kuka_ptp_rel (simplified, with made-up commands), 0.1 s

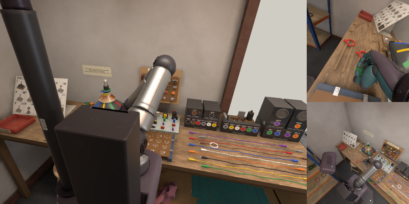R joints 13 58 40 104 13 26 -79, 408 249 54, -25 1 -97, 12 99 -2, 3, tips 17 33 107, 18 58 108, 7 45 63, -11 43 56, -22 41 51. Torso joints 683. Base. Camera -335 -149 708, 87 16 -46, 20 -98 3

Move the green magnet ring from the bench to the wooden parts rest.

PTP_REL {A1 -0.57, A2 0.19, A3 -0.13, A4 -0.15, A5 -0.45, A6 -0.32, A7 -0.27}
GRIP(0.0)
